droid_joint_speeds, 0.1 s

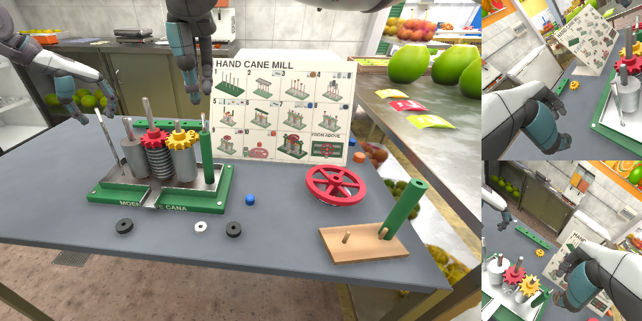R joints 149 17 -81 106 76 -95 83, 675 147 269, 1 0 -100, 100 9 1, 31, tips 22 32 153, 34 84 155, 9 84 154. L joints -25 106 74 93 107 -63 -17, 770 481 156, 1 1 -100, -83 55 0, 41, tips 22 -27 153, 33 -88 154, 9 -89 154. Torso joints 236. Base. Head 7 36. Camera 278 12 397, 80 11 -59, 13 -99 0

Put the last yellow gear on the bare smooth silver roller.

[-0.07, 0.51, 0.08, 0.33, 0.06, 0.11, -0.34, 0.74, 0.000, 0.000, 0.000, 0.000, 0.000, 0.000, 0.000, 0.000, 0.000, -0.26, 0.41, 0.01, -0.27, 0.29, 0.15, -0.44, 0.64, 0.000, 0.000, 0.000, 0.000, -0.011, 0.003, 0.000, -0.005, 0.010, 0.004, 0.000, 0.000, 0.00, 0.00, 0.00]
